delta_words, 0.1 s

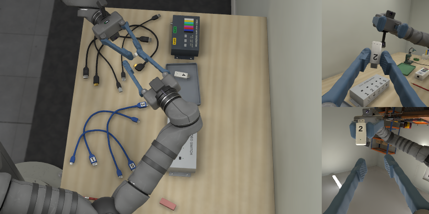R -38 1345 817, -57 13 81, -77 27 -58, 36. L -44 1407 887, 59 -20 -78, -77 13 -62, 19. Camera 1676, 3 90 44, 100 -3 0

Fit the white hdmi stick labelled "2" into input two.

R left 8 down 1 away 14 tipaway 2 cw 2 tipleft 4 L left 28 up 30 away 2 tipnear 4 cw 6 tipright 9 close 19
